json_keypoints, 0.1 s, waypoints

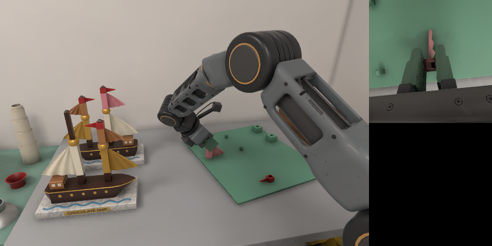R 576 104 843, 15 -67 -73, -98 -21 -1, 16. Base. Camera -105 317 1240, 89 -17 -41, -19 -98 0
{"arm": {"points": [558.4, 184.2, 930.5, 593.8, 107.4, 843.5, 558.2, 99.9, 843.3]}, "base": [0.0, 0.0, 0.000]}

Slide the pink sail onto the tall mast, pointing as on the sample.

{"arm": {"points": [560.7, 187.8, 976.0, 594.3, 115.1, 885.1, 561.5, 111.8, 881.7]}, "base": [0.7, 0.0, 0.000]}
